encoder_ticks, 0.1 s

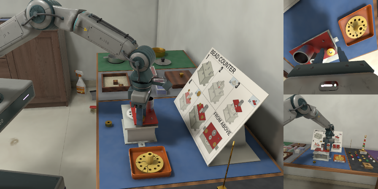R joints -3 54 -18 62 16 66 173, 717 -60 104, 0 0 -100, -11 -99 0, 44. Torso joints 470. Camera 799 -837 636, -9 87 -49, 99 12 2
2009,2659,1849,2752,2224,2803,4011,44,470

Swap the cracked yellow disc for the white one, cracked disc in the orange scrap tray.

2006,2643,1848,2753,2215,2819,3995,44,470
